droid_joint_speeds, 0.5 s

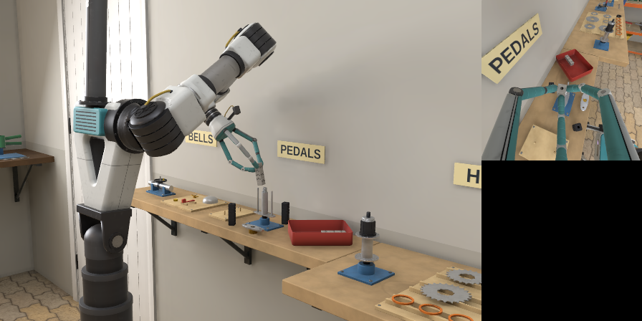R joints 128 4 -121 96 -80 104 88, 493 -98 187, 22 -70 -68, -93 6 -37, 17, tips 0 -16 199, 13 9 199, -12 6 198. Torso joints 318. Camera -689 -1216 469, 70 70 -16, 71 -71 0

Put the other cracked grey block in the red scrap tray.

[0.10, 0.23, 0.06, 0.28, -0.12, -0.17, 0.13, 0.98, 0.000, 0.000, 0.000, 0.001, -0.004, -0.001, 0.000, 0.000, 0.000, 0.000]
